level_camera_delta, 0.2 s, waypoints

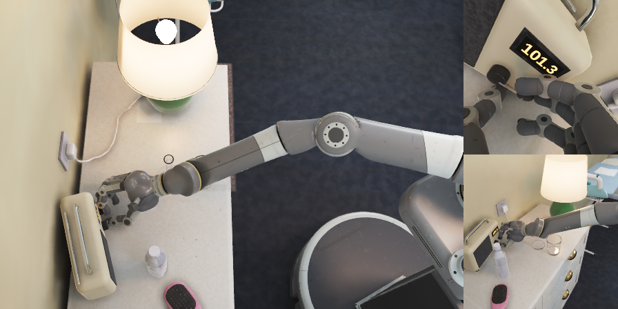R -254 1351 460, -89 44 -12, -40 -62 68, 42, tips 0 -65 177, 30 -20 143, 0 0 169, -30 -20 143. Camera 1423, 7 91 42, 100 -8 0

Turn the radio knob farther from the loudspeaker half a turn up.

R500500500500500500494t500506499i500500501m500499500r500500501
